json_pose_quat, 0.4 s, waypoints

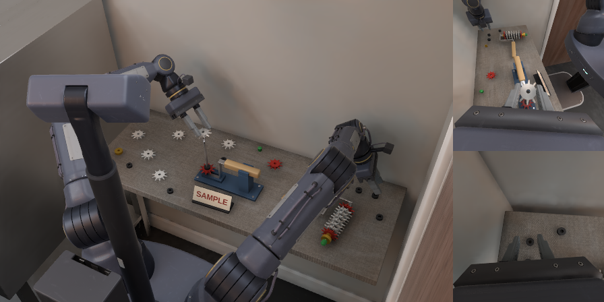R 660 -393 52, 8 -49 -87, -99 -16 0, 36. L 511 136 213, -21 -70 -68, -95 32 -3, 32. Base. Camera -430 -478 1192, 63 36 -69, 46 -89 -4
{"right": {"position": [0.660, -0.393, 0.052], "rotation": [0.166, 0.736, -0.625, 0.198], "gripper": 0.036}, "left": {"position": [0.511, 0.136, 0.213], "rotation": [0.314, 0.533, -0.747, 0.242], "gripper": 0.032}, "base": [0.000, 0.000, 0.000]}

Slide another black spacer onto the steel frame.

{"right": {"position": [0.659, -0.393, 0.023]}, "left": {"position": [0.510, 0.136, 0.192], "gripper": 0.000}}
